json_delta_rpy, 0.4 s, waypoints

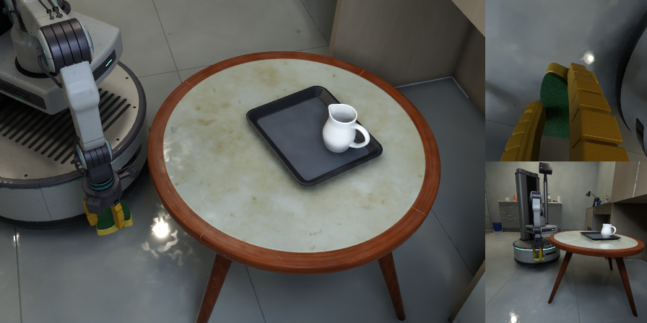R 366 -201 206, 0 0 -100, -98 18 0, 52. Camera 1043 -841 1438, -29 59 -75, 88 47 3

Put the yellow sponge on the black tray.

{"arm": {"position": {"x": 0.4, "y": -0.1, "z": 5.3}, "rotation": {"roll": 0.0, "pitch": 0.0, "yaw": -0.5}, "grip": 0.48}}
